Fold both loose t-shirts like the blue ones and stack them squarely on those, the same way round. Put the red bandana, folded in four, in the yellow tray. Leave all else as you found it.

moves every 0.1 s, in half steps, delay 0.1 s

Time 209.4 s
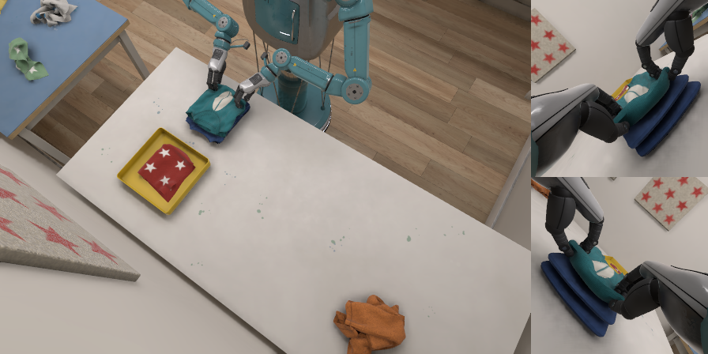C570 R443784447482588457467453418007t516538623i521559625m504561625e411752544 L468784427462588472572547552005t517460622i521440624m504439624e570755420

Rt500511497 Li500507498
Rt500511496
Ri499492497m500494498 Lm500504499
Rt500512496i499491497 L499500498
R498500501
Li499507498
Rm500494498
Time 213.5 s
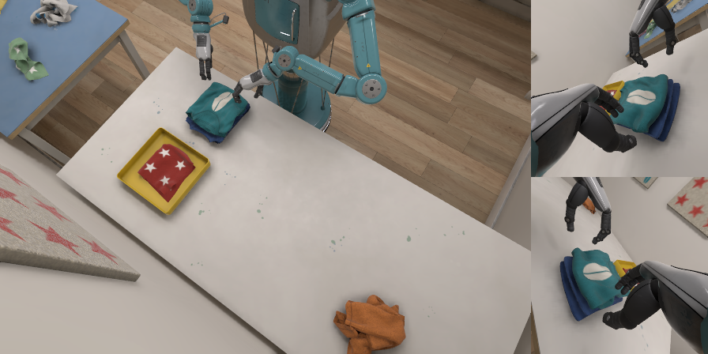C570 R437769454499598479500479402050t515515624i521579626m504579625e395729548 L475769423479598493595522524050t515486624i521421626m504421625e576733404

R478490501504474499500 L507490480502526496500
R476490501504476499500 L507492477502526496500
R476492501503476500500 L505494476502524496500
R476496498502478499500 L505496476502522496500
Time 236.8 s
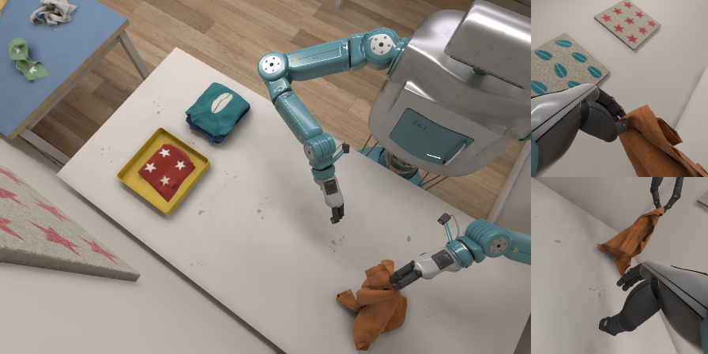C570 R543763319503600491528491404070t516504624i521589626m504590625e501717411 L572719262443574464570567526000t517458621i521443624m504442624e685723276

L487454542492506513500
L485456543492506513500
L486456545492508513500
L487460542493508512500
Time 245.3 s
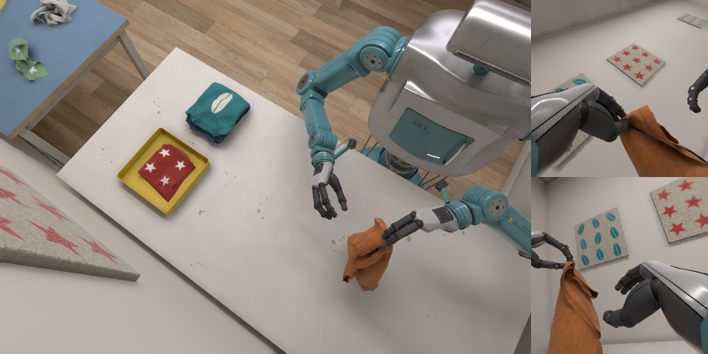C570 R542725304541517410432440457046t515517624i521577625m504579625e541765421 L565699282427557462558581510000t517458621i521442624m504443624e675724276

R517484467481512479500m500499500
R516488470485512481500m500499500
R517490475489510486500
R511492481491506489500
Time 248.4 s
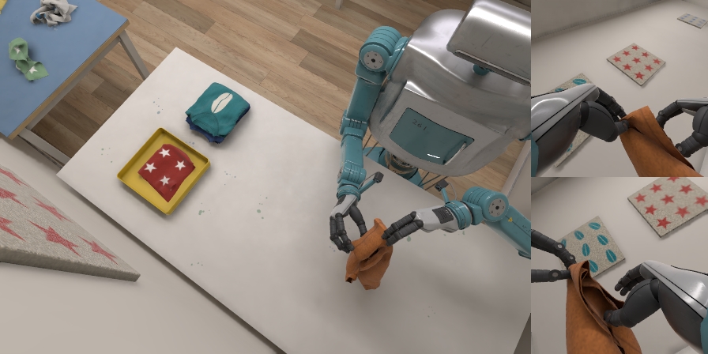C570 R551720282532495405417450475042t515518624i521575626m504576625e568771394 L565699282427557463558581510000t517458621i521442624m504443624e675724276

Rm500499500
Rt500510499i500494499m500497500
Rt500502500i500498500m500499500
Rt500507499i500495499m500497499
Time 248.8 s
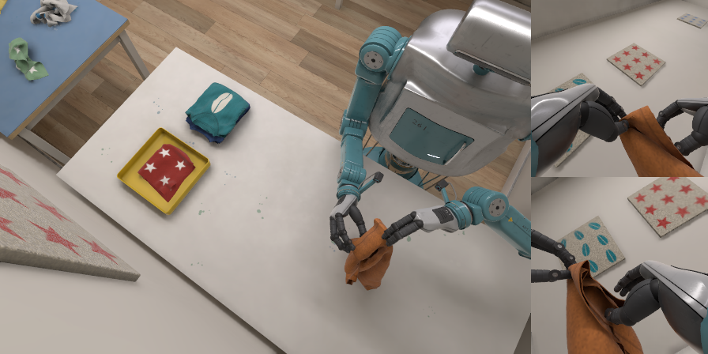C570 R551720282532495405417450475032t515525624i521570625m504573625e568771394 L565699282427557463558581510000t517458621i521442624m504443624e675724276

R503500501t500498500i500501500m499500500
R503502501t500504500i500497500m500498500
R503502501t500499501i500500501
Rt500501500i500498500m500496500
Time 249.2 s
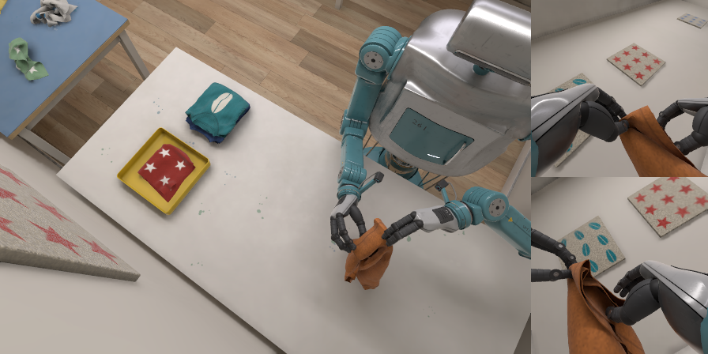C570 R551720282532495405417450475029t515526624i521569625m504571625e569771394 L565699282427557462558581510000t517458621i521442624m504443624e675724276

Rt500505499i500497499m500498500
Rt500502500i500497500
R501500502t500499500i500501500
R503500501t500503500i500498500m500498500
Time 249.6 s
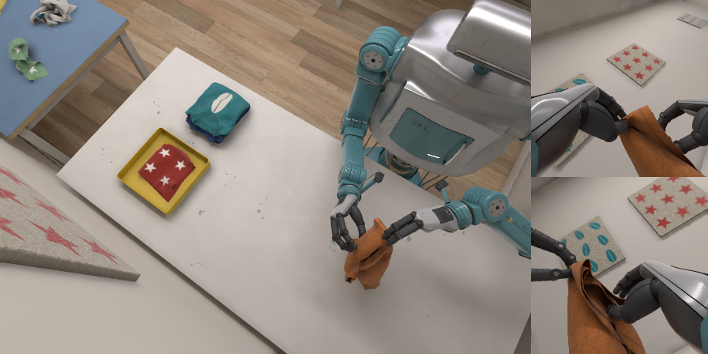C570 R551720282532495405417450475025t515528624i521566625m504569625e569771395 L565699282427557463558581510000t517458621i521442624m504443624e675724276

R503502501t500501500i500499500
Rt500503500i500496500m500496500
Rt500502500i500497500m500496500
Rm500496500
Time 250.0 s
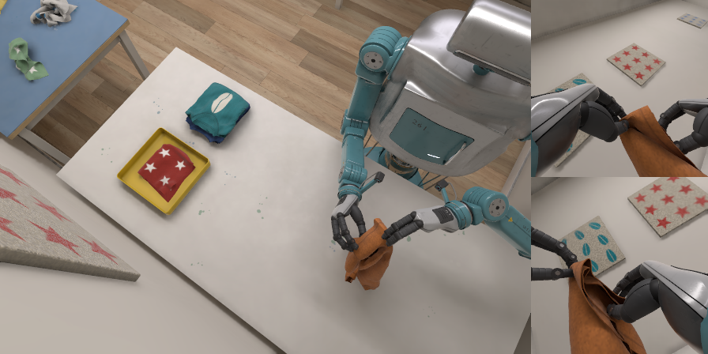C570 R552721282532495405417450475019t515530624i521564625m504565625e569771395 L565699282427557463558581510000t517458621i521442624m504443624e675724276

Rt500504499i500498499m500499499
Rt501511497i500493498m500497499
Rt501518494i500489496m500495498
Ri500491497
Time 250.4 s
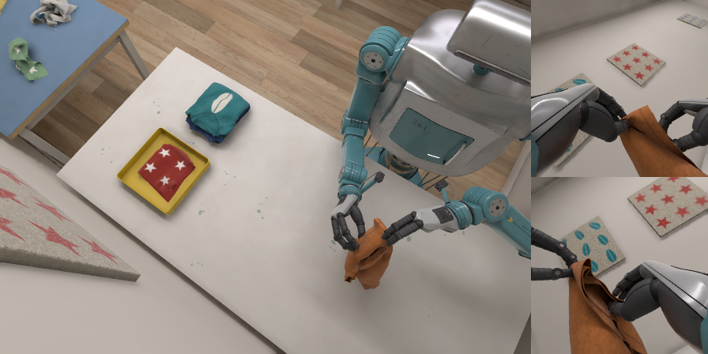C570 R552721282532495405417450475003t516541621i521557623m504561624e569771395 L565699282427557463558581510000t517458621i521442624m504443624e675724276

R503500501i500494498
Rm500498500
R503502501e495500503
Rt501508497i499493498m500498500e493500504
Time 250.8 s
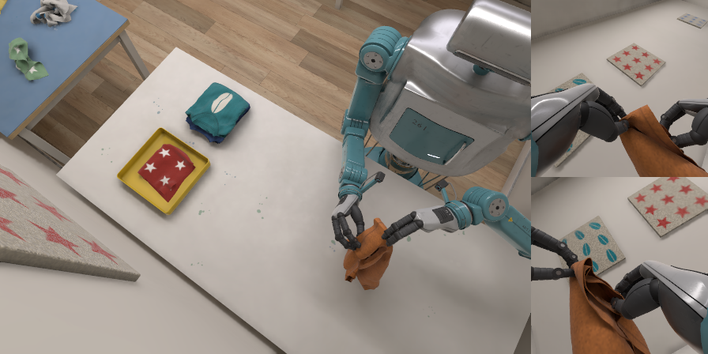C570 R552721282532495405417450475000t516543621i521556623m504558623e569771395 L565699282427557463558581510000t517458621i521442624m504443624e675724276

Rm500498499
R503500501t501509497i500492498
Rm500498500
Rm500498500
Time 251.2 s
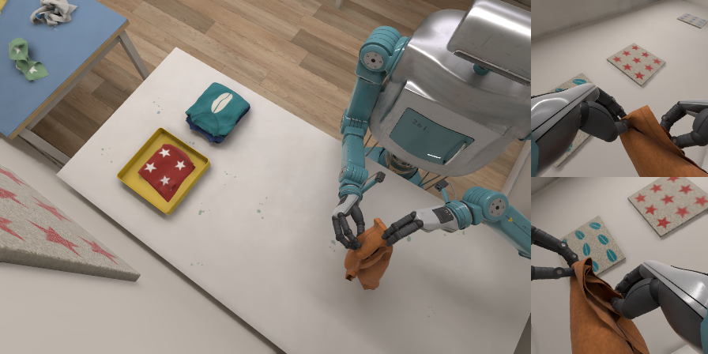C570 R553721282532495405417450475000t516543621i522556624m504557623e569771395 L565699282427557463558581510000t517458621i521442624m504443624e675724276

Rt501510496i499491497m500497500
Rt501511496
hold
Ri499491497m500498499
Rt501512496m500497499
Ri499490497
Ri500490496
Rt502513495i500489496m501497499
Ri500488496m501496499
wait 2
Rt501514494m500496498
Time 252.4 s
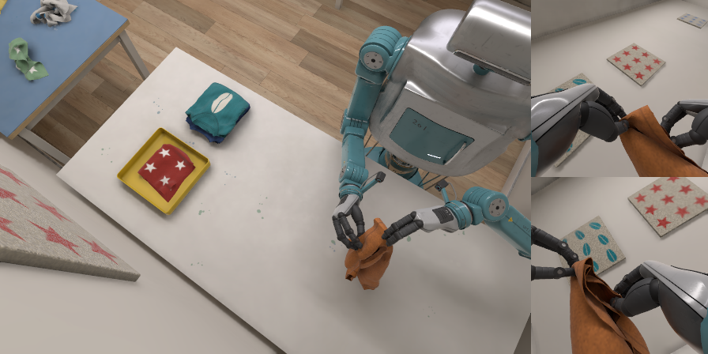C570 R552721282532495405417450475000t516543623i521555625m505554624e569771395 L565699282427557463558581510000t517458621i521442624m504443624e675724276

Rt501515494
hold
hold
Ri498488495
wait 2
R497500502501500504500
R496498505503502508500
R493494507506502513500
R490492511508502516500
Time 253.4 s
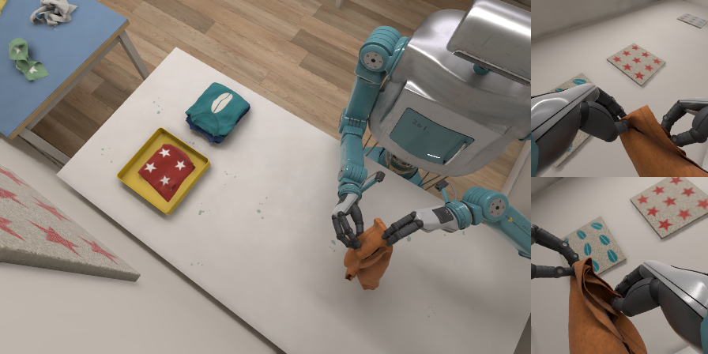C570 R552721283531499405420446474000t516543623i520555625m505554624e566771396 L565699282427557463558581510000t517458621i521442624m504443624e675724276

R489490512509502521500
R488488515509502525500
R488486515511500528500
R488484515514500529500
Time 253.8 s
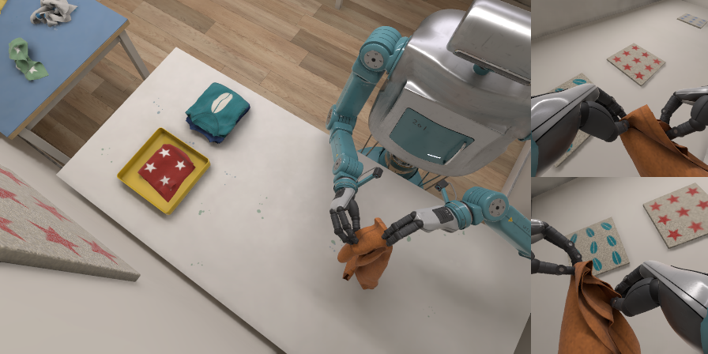C570 R549719286529511405430435471000t516543623i520555625m505554624e553769399 L565699282427557463558581510000t517458621i521442624m504443624e675724276

R488484515514502529500e421474513
R492484513511502528500e427470512
R493482512511502528500
R494480513512502530500
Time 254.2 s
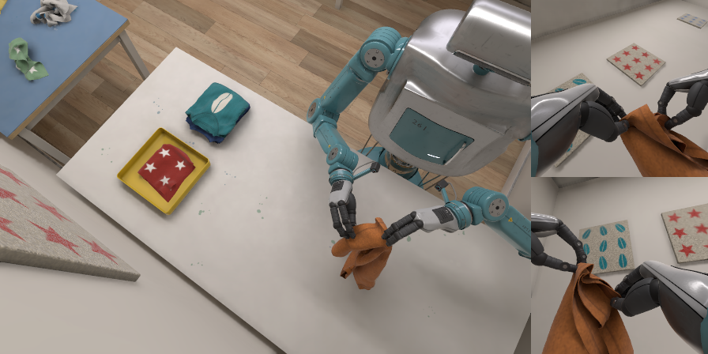C570 R547715289524525406445424465000t516543623i520555625m505554624e538763401 L565699282427557463558581510000t517458621i521442624m504443624e675724276

R496480512512502530500
R498480511511502528500
R499478510513502527500
R499478510513502527500
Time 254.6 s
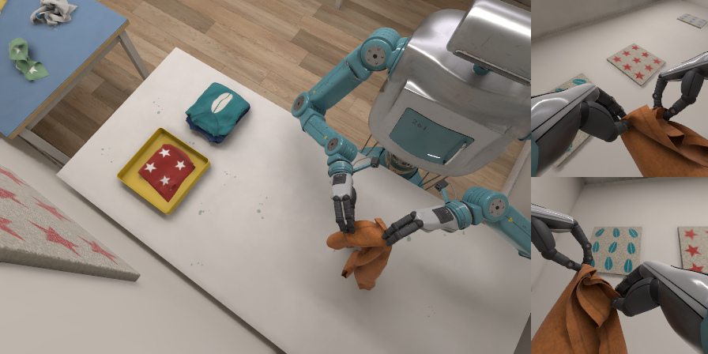C570 R546712291515538409461418459000t516543623i520555625m505554624e526755402 L565699282427557463558581510000t517458621i521442624m504443624e675724276

R500476512512502530500
R502476511512502530500
R502474511511502528500
R504474509513500527500
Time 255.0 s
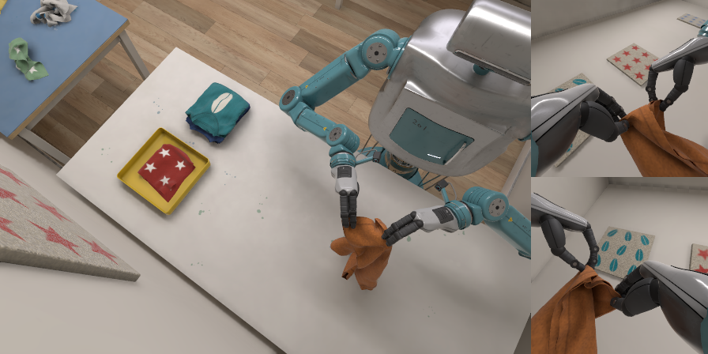C570 R546707294505548412479415452000t516543623i520555625m505554624e516745400 L565699282427557462558581510000t517458621i521442624m504443624e675724276

R504472509513502527500
R504472509513502527500e466444484
R505476508511500524500e472450487
R504480507508500519500e481462489
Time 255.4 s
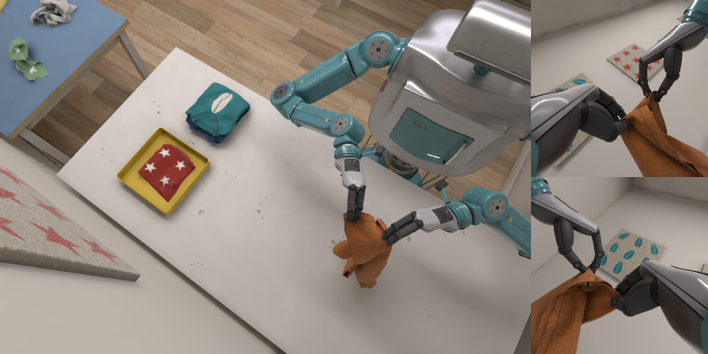C570 R546702296493556417495417445000t516543623i520555625m505554624e510734397 L565699282427557462558581510000t517458621i521443624m504443624e675724276

R505484504506500513500
R504490502504502509500
R501494502502500506500
hold
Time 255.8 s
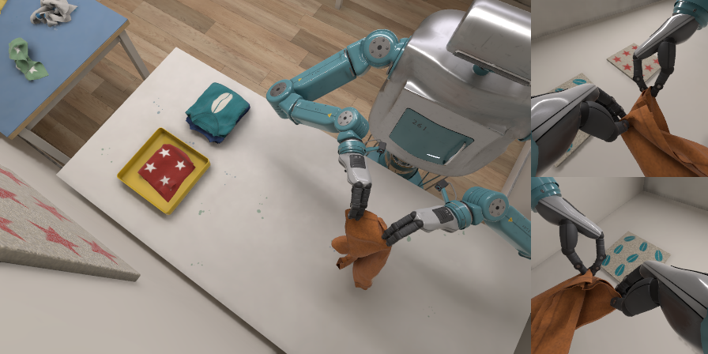C570 R547699296489557419501418442000t515543623i520555625m505554624e508730395 L565699282427557463558581510000t517458621i521443624m504443624e675724276

hold
hold
hold
hold
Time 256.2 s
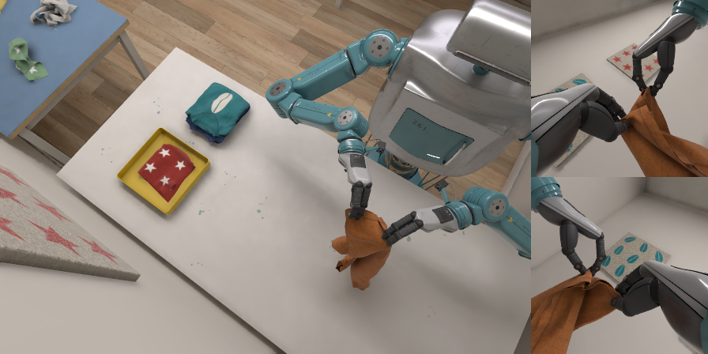C570 R547699297489557419501418442000t515543623i520555625m505554624e508730395 L565699282427557463558581510000t517458621i521443624m504443624e675724276

hold
hold
hold
hold
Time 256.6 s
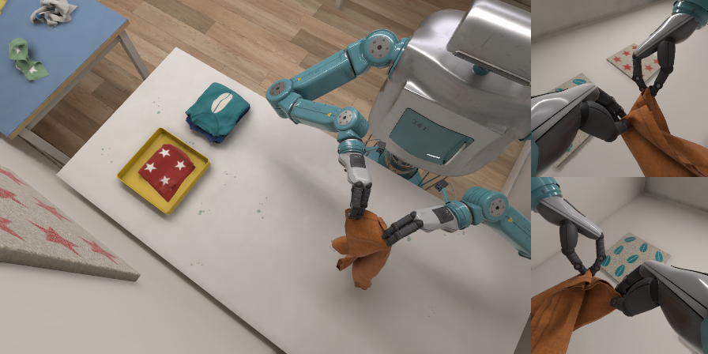C570 R547699297489557419501418442000t515543623i520555625m505554624e508730395 L565699282427557463558581510000t517458621i521443624m504443624e675724276

hold
hold
hold
hold
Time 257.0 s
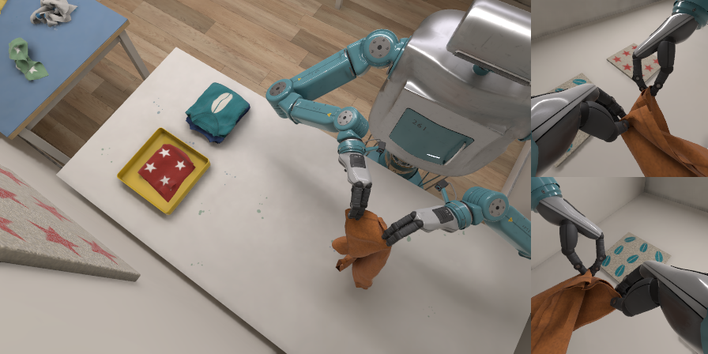C570 R547699297489557419501418442000t515543623i520555625m505554624e508730395 L565699282427557463558581510000t517458621i521443624m504443624e675724276

R500498500 L500498500
R501488502e509500496 L501488502e494504509
R501474502e518496495 L501474502e492502517
R502462503e521484496 L501462502e493490522
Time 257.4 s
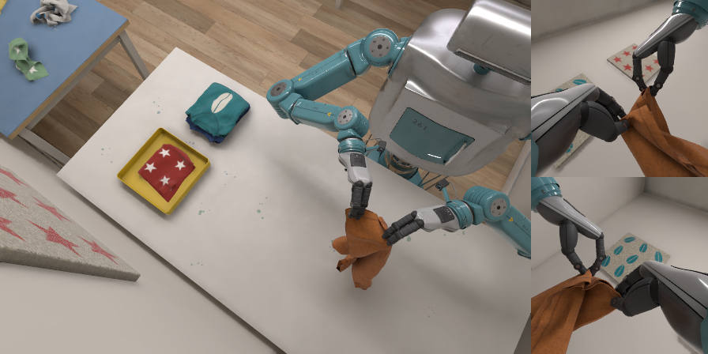C570 R547696297489557419501418442000t515543623i520555625m505554624e509729394 L565696282427557463558581510000t517458621i521443624m504443624e674724277

R501452502e518474495 L501452502e493478519
R500444500e518466491 L501444502e489470517
R500450500e516466495 L500450500e493468514
R500456500e514468500 L500456500e497468514
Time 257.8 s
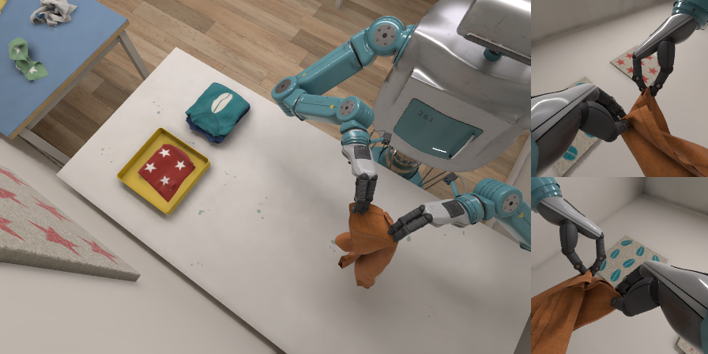C570 R547685297489557419501418442000t515543623i520555625m505554624e513723393 L565686282427557463558581510000t517458621i521443624m504443624e672718281

R500460500e514466503 L500460500e500468514
R500458500e512464504 L500458500e500466514
R500456500e513462501 L500456500e499464513
R500456500e512462500 L500456500e498464511
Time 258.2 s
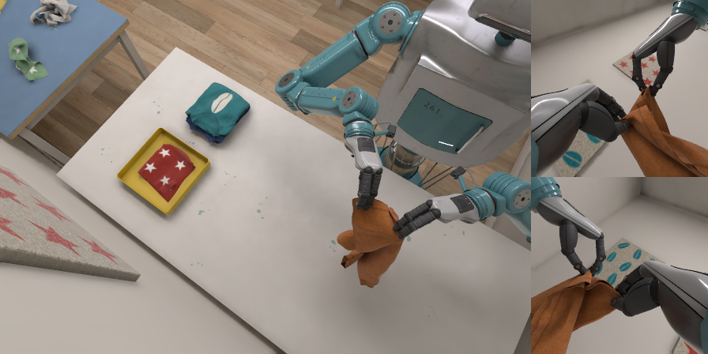C570 R547676297489557419501418442000t515543623i520555625m505554624e516715394 L565676282427557463558581510000t517458621i521443624m504443624e671711284

R500458500e510464501 L500458500e498466511
R500460500e510466501 L499460498e498468511
R500460500e512466500 L499460498e498468511
R499462498e513468501 L500462500e498468511
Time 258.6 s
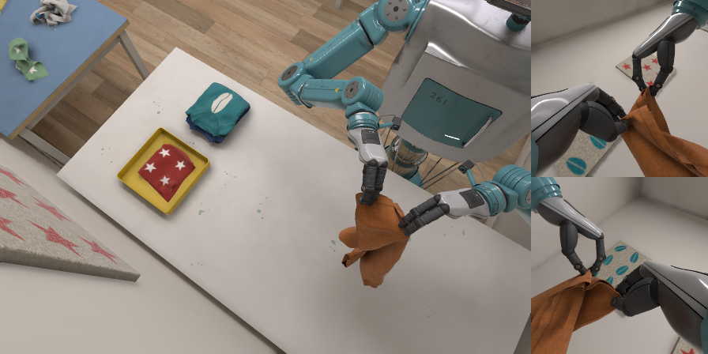C570 R547668297489557419501418442000t515543623i520555625m505554624e518708394 L565668282427557463558581510000t517458621i521443624m504443624e671703286

R499462498e513468501 L500462500e496468512
R500462500e513468501 L499462498e497470514
R500470500e515472505 L499468498e498476516
R499484498e514486503 L500482500e498490516
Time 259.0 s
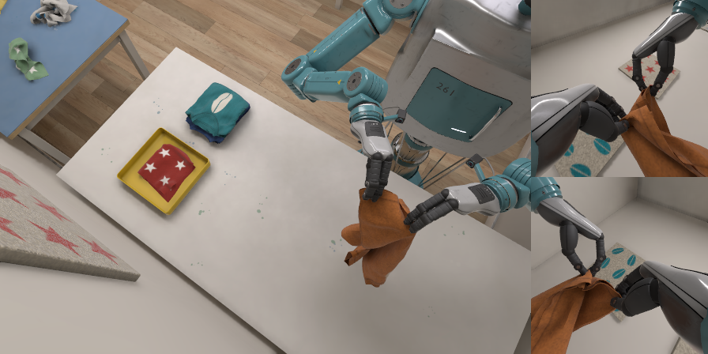C570 R547660297489557419501418442000t515543623i520555625m505554624e521701394 L565660282427557463558581510000t517458621i521443624m504443624e670697289

Re511500498 Le497502509
hold
R500498500 L499500498
hold
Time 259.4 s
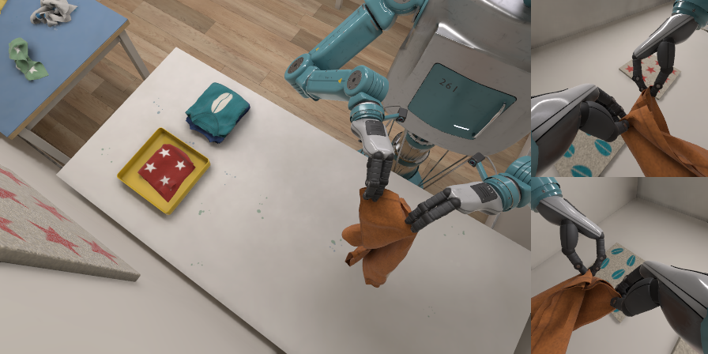C570 R547660296489557419501418442000t515543623i520555625m505554624e522701394 L565660282427557463558581510000t517458621i521443624m504443624e670697290

hold
hold
hold
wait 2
L499506503
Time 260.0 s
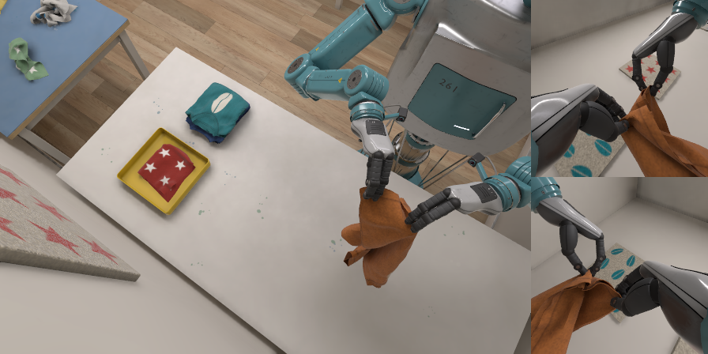C570 R547659296489557419501418442000t515543623i520555625m505554624e522701394 L565660282427557463558581510000t517458621i521443624m504443624e670697290

L498514504
L494524509
L493534512
L492538513
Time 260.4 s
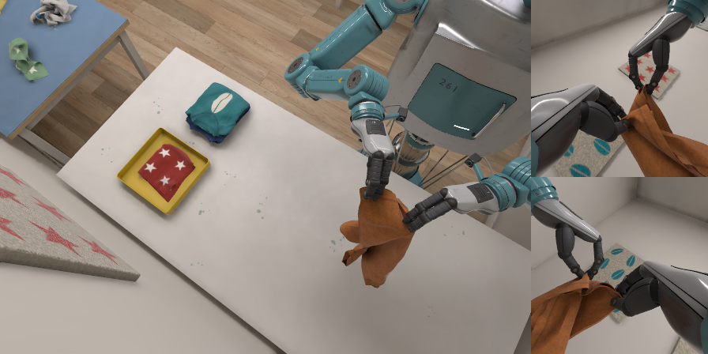C570 R547659296489557419501418442000t515543623i520555625m505554624e522701394 L564663283427557463558581510000t517458621i521443624m504443624e670701292

L490538511
L492532510
L495524508
L498514504
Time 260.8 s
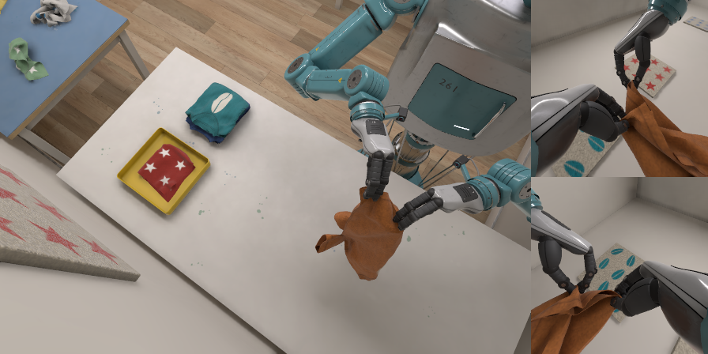C570 R547659296489557419501418442000t515543623i520555625m505554624e522701394 L563671285427557463558581510000t517458621i521443624m504443624e670706296

Lt500492497i499509497
L500504500t499495499i499507498m500501500
L502504499t499496499
L502504499t499499500i500504499m500499501
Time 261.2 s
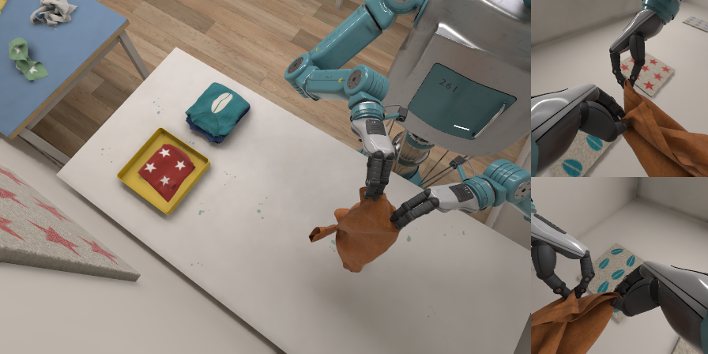C570 R547659296489557419501418442000t515543623i520555625m505554624e522701394 L562672286427557463558581510000t517458622i521443624m504443624e671706297

L503504501t499505501i500499500m500497501
L501504502t499513502i500491501m500492501
L501504502t499509502i500494501m500496501
L501504502t499511502i500491501m500493501
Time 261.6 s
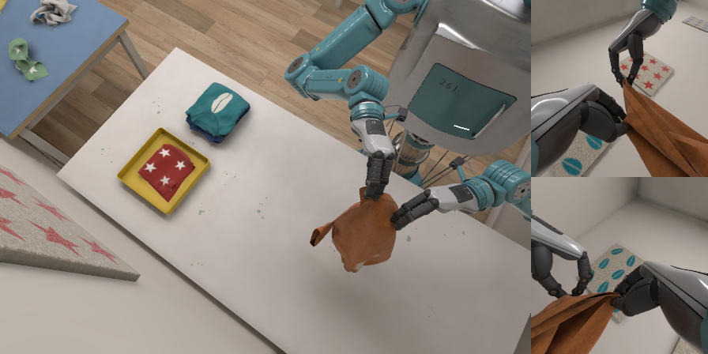C570 R547659296489557419501418442000t515543623i520555625m505554624e522701394 L563673286427557462558581510013t515466623i521439625m504438625e671707297

L503504501t500504500i500498500m500498500
L506504501t500508500i500493500m500493500
L508504502501502502500t500501500i500499500m500499500
L516504499499504503500t500506500i500494500m500494500
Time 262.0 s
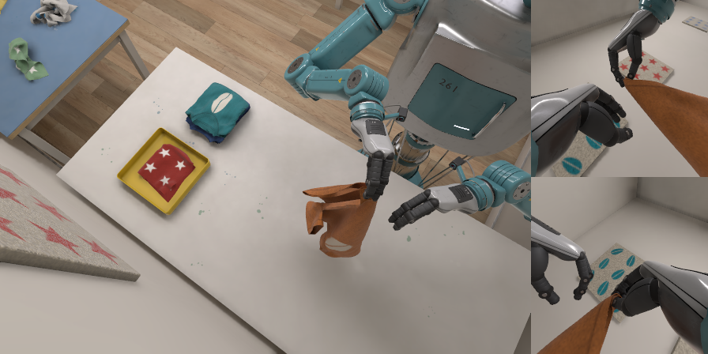C570 R547659297489557419501418442000t515543623i520555625m505554624e522701394 L564674286427557463558581510027t515474624i521432625m504432625e673708297

L525506498499504506500t500502500i500498500m500498500
L537506498499504506500t500507500i500493500m500493500
L544506498501504504500t500502500i500499500m500498500
L547504496501504504500t500506500i500495500m500494500
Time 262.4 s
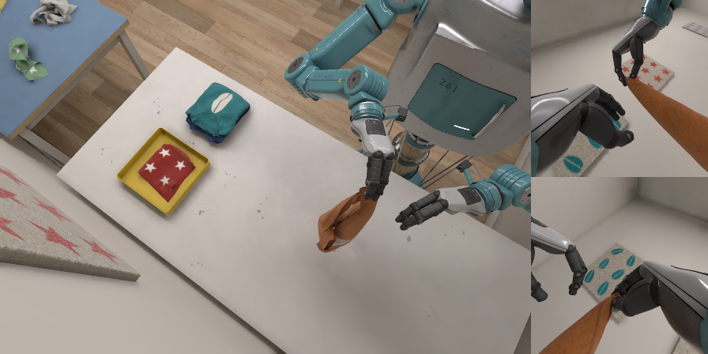C570 R547659297489557419501418442000t515543623i520555625m505554624e522701394 L570675286424554465555583508037t515479624i521427626m504427625e682709298

L547506496499504506500t500502500i500499500m500499500
L546506497499504506500t500505500i500495500m500495500
L540508495499504506500t500502500i500498500m500499500
L534510494500504507500t500504500i500496500m500496500
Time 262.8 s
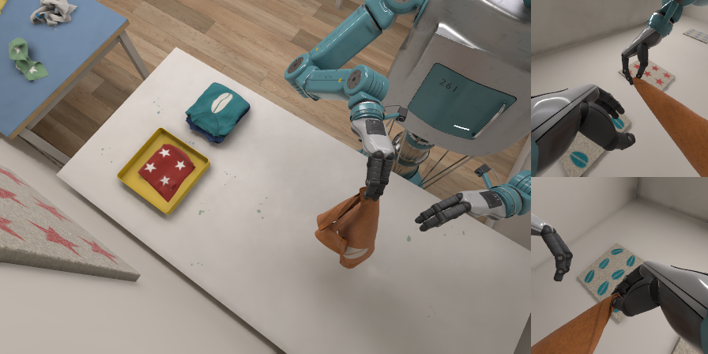C570 R547659296489557419501418442000t515543623i520555625m505554624e522701394 L579676285421551467552585506044t515483624i521424626m504423625e694708299

L528516496503506508500t501502500i500498500m501499500
L524522496504506509500t501503500i500497500m501497500
L523530495502506511500
L523538495501506509500t500502500m500498500
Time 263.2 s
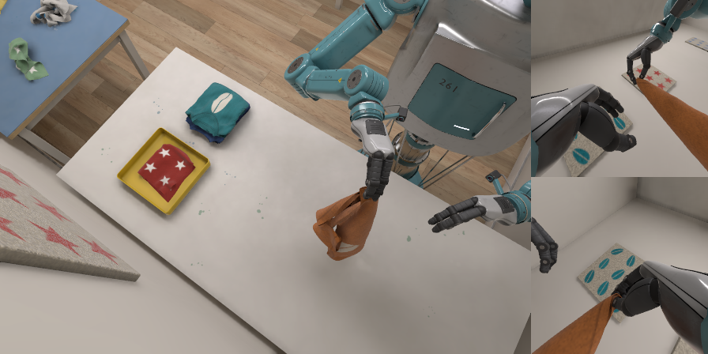C570 R547659297489557419501418442000t515543623i520555625m505554624e522701394 L585680284416546471547588505050t515486624i521420626m504420626e703710304

L521544496501506509500t500502500i500499500
L518548495502506511500i500499500
L517552496502506511500i500499500m500499500
L513552498503506508500i500499500
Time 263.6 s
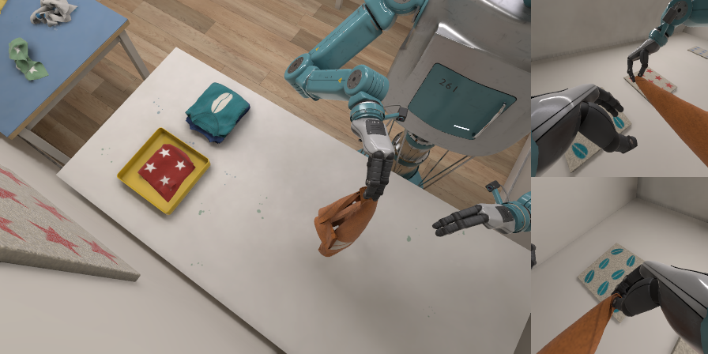C570 R547659297489557419501418442000t515543623i520555625m505554624e522701394 L589689284412540475540591504053t515488624i521419626m504419626e710712310

L511548498502506506500t500501500i500499500
L508540497502504506500
L506534498502504506500
L503528498
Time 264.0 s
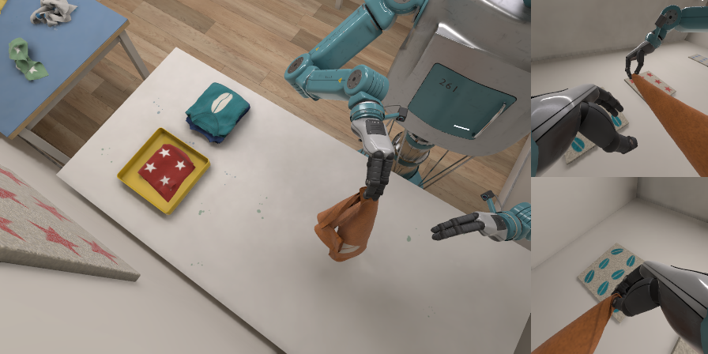C570 R547659296489557419501418442000t515543623i520555625m505554624e522701394 L592698283409536479536593504055t515488624i521418626m504418626e712713313

L502520499499502503500
L500510500
L500504500
hold
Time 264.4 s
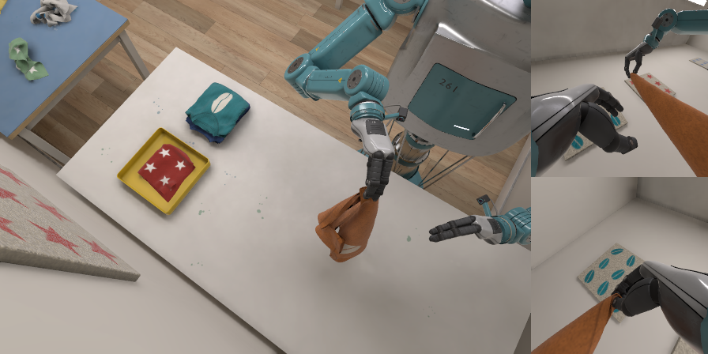C570 R547659296489557419501418442000t515543623i520555625m505554624e522701394 L592702283408534480534594503055t515488624i521418626m504418626e712714314

hold
hold
hold
hold
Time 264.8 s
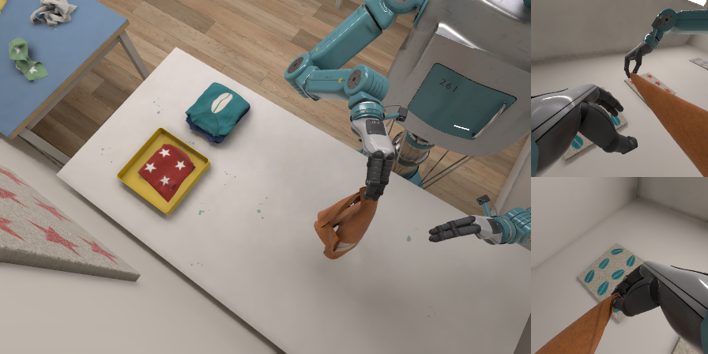C570 R547659297489557419501418442000t515543623i520555625m505554624e522701394 L592702283408534480534594504055t515488624i521418626m504418626e712714314

hold
hold
hold
hold
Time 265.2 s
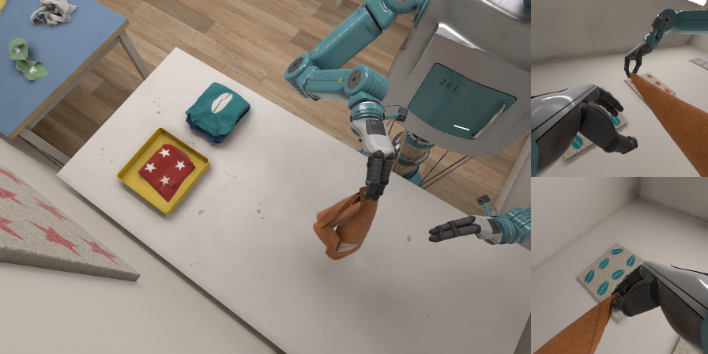C570 R547659297489557419501418442000t515543623i520555625m505554624e522701394 L592702283408534480534594504055t515488624i521418626m504418626e712714314

hold
hold
hold
hold
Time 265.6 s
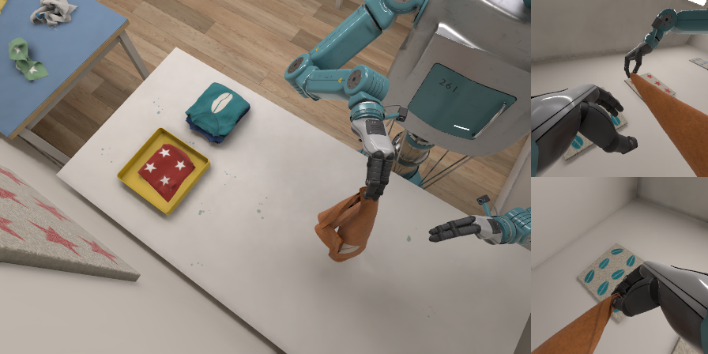C570 R547659297489557419501418442000t515543623i520555625m505554624e522701394 L592702283408534480534594504055t515488624i521418626m504418626e712714314

hold
hold
hold
hold
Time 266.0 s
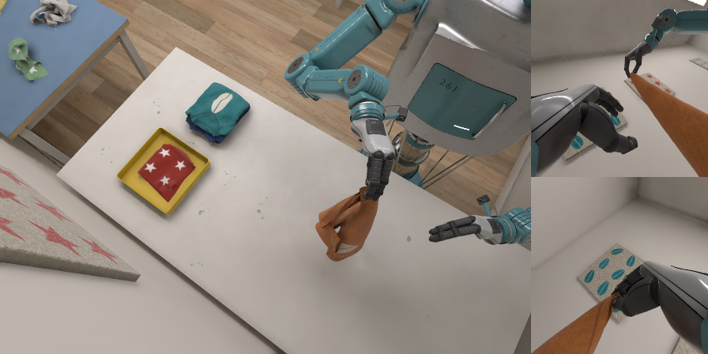C570 R547659297489557419501418442000t515543623i520555625m505554624e522701394 L592702283408534480534594504055t515488624i521418626m504418626e712714314

hold
hold
hold
hold
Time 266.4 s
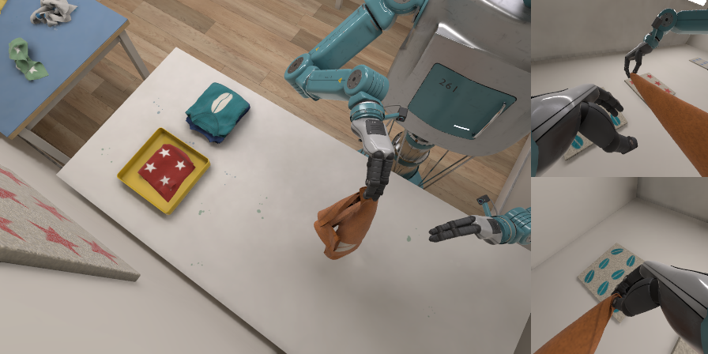C570 R547659297489557419501418442000t515543623i520555625m505554624e522701394 L592702283408534480534594504055t515488624i521418626m504418626e712714314

hold
hold
hold
hold
